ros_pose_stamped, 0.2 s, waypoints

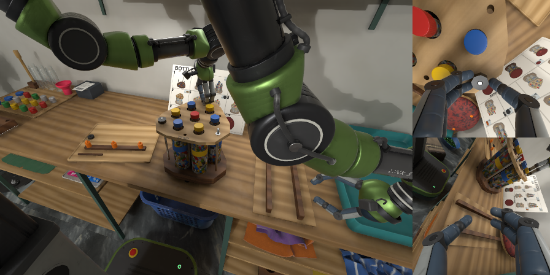R 231 -566 178, 41 74 -54, 63 19 75, 32, tips 0 -25 145, 12 24 147, -12 24 147. L 531 -174 239, 0 -2 -100, 77 64 -1, 27, tips 0 22 144, 12 -22 146, -12 -22 146. Base. Camera -124 -343 604, 74 18 -64, 24 -97 0
right_pose: {position: {x: 0.2313, y: -0.5659, z: 0.1776}, orientation: {x: 0.415, y: 0.772, z: 0.482, w: 0.006}}
right_gripper: {position: 0.0318}
right_thumb: {thumb_x: 0.0000, thumb_y: -0.0249, thumb_z: 0.1454}
right_index: {index_x: 0.0115, index_y: 0.0243, index_z: 0.1468}
right_middle: {middle_x: -0.0115, middle_y: 0.0237, middle_z: 0.1470}
left_pose: {position: {x: 0.5313, y: -0.1740, z: 0.2390}, orientation: {x: 0.424, y: 0.905, z: -0.007, w: 0.002}}
left_gripper: {position: 0.0265}
left_thumb: {thumb_x: 0.0000, thumb_y: 0.0219, thumb_z: 0.1438}
left_index: {index_x: 0.0115, index_y: -0.0216, index_z: 0.1457}
left_middle: {middle_x: -0.0115, middle_y: -0.0218, middle_z: 0.1456}
base: {forward: 0.0000, left: 0.0000, turn_left: 0.000}

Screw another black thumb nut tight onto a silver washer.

right_pose: {position: {x: 0.2314, y: -0.5657, z: 0.1777}, orientation: {x: 0.415, y: 0.772, z: 0.482, w: 0.006}}
right_gripper: {position: 0.0314}
right_thumb: {thumb_x: 0.0000, thumb_y: -0.0245, thumb_z: 0.1456}
right_index: {index_x: 0.0115, index_y: 0.0245, index_z: 0.1467}
right_middle: {middle_x: -0.0115, middle_y: 0.0236, middle_z: 0.1470}
left_pose: {position: {x: 0.5314, y: -0.1734, z: 0.2401}, orientation: {x: 0.248, y: 0.969, z: -0.002, w: 0.000}}
left_gripper: {position: 0.0249}
left_thumb: {thumb_x: 0.0000, thumb_y: 0.0209, thumb_z: 0.1458}
left_index: {index_x: 0.0115, index_y: -0.0227, index_z: 0.1462}
left_middle: {middle_x: -0.0115, middle_y: -0.0186, middle_z: 0.1466}
